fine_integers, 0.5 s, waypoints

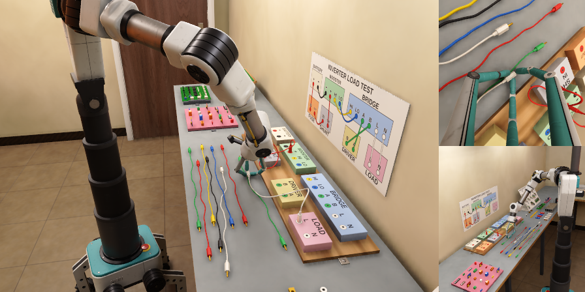R 473 -288 13, 17 43 -88, 97 7 23, 15, tips 0 -11 198, 15 8 200, -10 9 199. Base. Camera -107 -1194 703, 40 79 -47, 89 -46 -2
47302,-28797,1338,-19223,-21747,-6767,1479,0,-1066,19836,1532,833,19953,-1019,855,19885,0,0,0

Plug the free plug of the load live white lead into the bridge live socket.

47540,-28845,1247,-19124,-21496,-7497,1278,0,754,19122,-1275,-750,18768,1402,-787,18756,-7,7,-1
